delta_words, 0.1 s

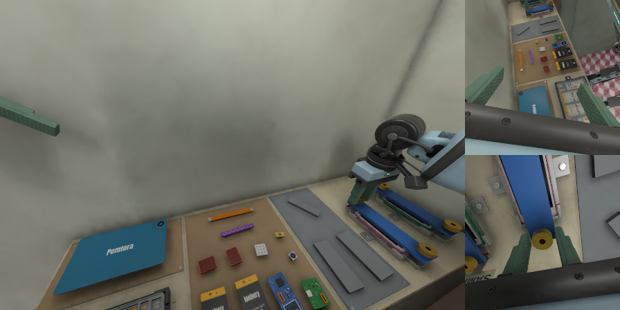R 369 343 355, -1 100 5, -96 1 -28, 36. L -253 94 155, 80 58 16, -3 29 -96, 110. Base. Camera 392, 0 49 87, 100 0 0

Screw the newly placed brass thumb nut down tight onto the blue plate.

R down 1 tipnear 3 tipright 1 L right 0 B500500500
